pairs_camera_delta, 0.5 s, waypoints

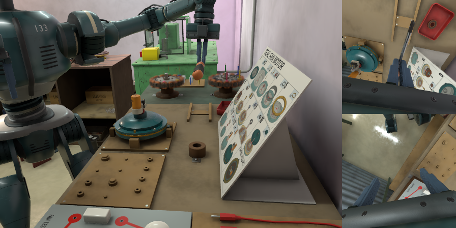R -373 -33 548, 5 93 36, 81 -25 53, 92. L 105 -185 950, -4 98 20, 98 8 -18, 5. Base. Camera 386, -5 -93 -36

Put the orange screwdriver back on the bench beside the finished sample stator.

R: position x=+0 y=+0 z=+0 | L: position x=+16 y=-8 z=+39 rotation rx=+8.8 ry=-23.8 rz=-11.6 grip=-5 | base forward=+0 left=+0 turn_left=+0.0
